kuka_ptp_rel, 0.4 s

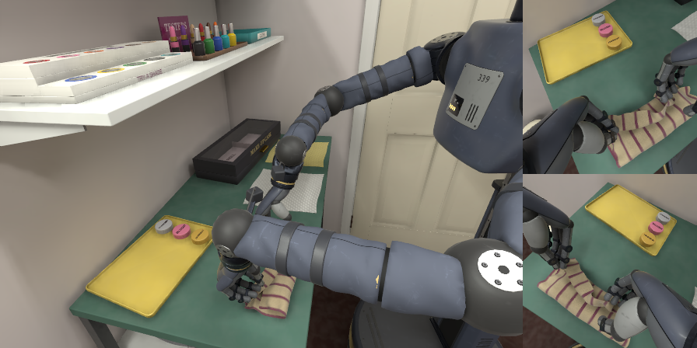R joints 69 9 -87 78 59 -67 87, 533 101 530, -36 36 -86, 91 -9 -41, 27, tips 15 26 124, 21 67 125, 4 68 125, -13 68 121, -28 70 109. L joints 59 38 -63 67 81 -75 9, 581 226 526, -51 -14 -85, -83 34 44, 0, tips 15 -45 123, 22 -53 126, 3 -49 125, -13 -51 122, -27 -53 110. Torso joints 729. Base. Camera 524 623 1021, 8 -86 -50, -100 -6 -6

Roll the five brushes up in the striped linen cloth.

R: PTP_REL {A1 -0.14, A2 1.22, A3 0.17, A4 1.35, A5 0.05, A6 -0.15, A7 0.01}
R: GRIP(26.9)
L: PTP_REL {A1 0.01, A2 -0.05, A3 0.00, A4 -0.11, A5 0.01, A6 0.00, A7 -0.07}
